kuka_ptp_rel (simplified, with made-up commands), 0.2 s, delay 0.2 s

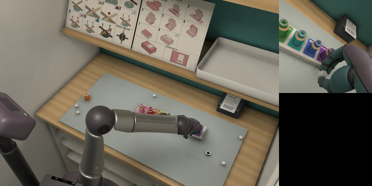R joints 37 17 -15 102 42 37 -61, 437 -329 105, -1 0 -100, 96 -29 -1, 10, tips 15 34 124, 24 60 125, 6 60 125, -10 41 57, -21 40 52. Torso joints 588. Base. Camera -416 -421 1277, 65 24 -72, 31 -95 -4

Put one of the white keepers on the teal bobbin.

PTP_REL {A1 -3.12, A2 1.93, A3 0.65, A4 -2.86, A5 -2.01, A6 -0.28, A7 3.98}
GRIP(0.0)
SET_little({little_x -0.8, little_y 1.4, little_z -0.2})
